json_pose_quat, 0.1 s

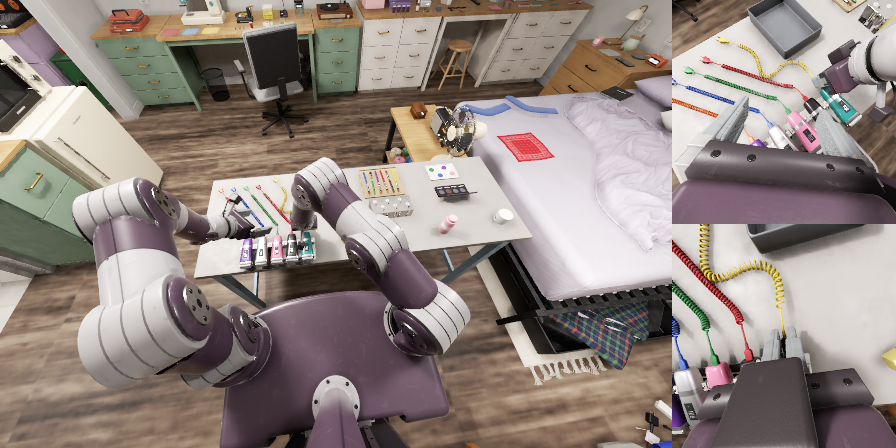R 499 56 841, 39 4 -92, -2 -100 -5, 11. L 461 211 975, 53 -43 -73, -71 -69 -11, 94. Camera 11 -7 1641, 52 -7 -85, -13 -99 0
{"right": {"position": [0.499, 0.056, 0.841], "rotation": [0.021, -0.980, 0.012, -0.198], "gripper": 0.011}, "left": {"position": [0.461, 0.211, 0.975], "rotation": [0.093, 0.849, -0.381, 0.354], "gripper": 0.094}}

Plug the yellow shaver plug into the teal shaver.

{"right": {"position": [0.494, 0.056, 0.840], "rotation": [0.021, -0.981, 0.012, -0.193], "gripper": 0.000}}
